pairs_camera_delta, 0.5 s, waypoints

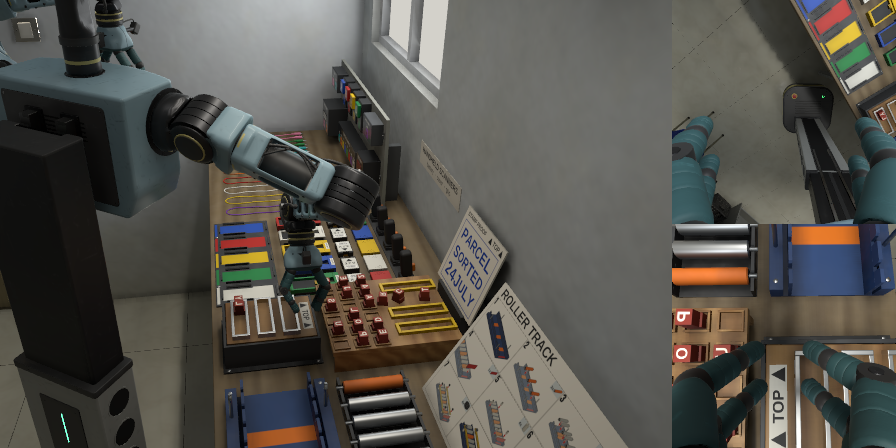R -68 179 1387, 6 100 5, -98 7 -17, 30, tips 19 -23 131, 19 23 131, -19 23 131, -19 -23 131. L -519 -339 1498, -2 87 49, 91 22 -36, 112, tips 19 66 131, 19 -66 131, -19 -66 131, -19 66 131. Base. Camera 911, 2 -87 -49

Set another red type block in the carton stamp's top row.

R: position x=+76 y=+25 z=-9 rotation rx=+0.0 ry=+0.1 rz=-0.4 grip=-1 thumb thumb_x=+0 thumb_y=+0 thumb_z=+0 index index_x=+0 index_y=+0 index_z=+0 middle middle_x=+0 middle_y=+0 middle_z=+0 ring ring_x=+0 ring_y=+0 ring_z=+0 | L: position x=+0 y=+0 z=+0 | base forward=+0 left=+0 turn_left=+0.0
